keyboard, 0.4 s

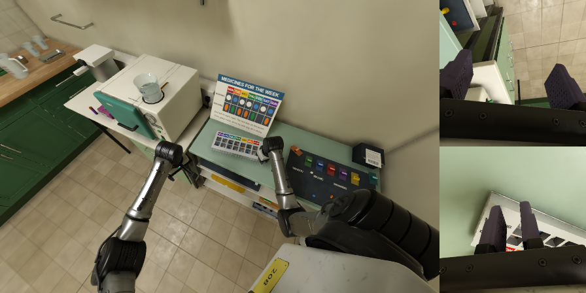R 247 757 351, 0 100 0, -93 0 -36, 21. L -180 638 245, 0 100 0, -74 0 -67, 94. Base. Camera 1715, 0 87 50, 100 0 0

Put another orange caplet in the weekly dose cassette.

R> d102 s54 e27
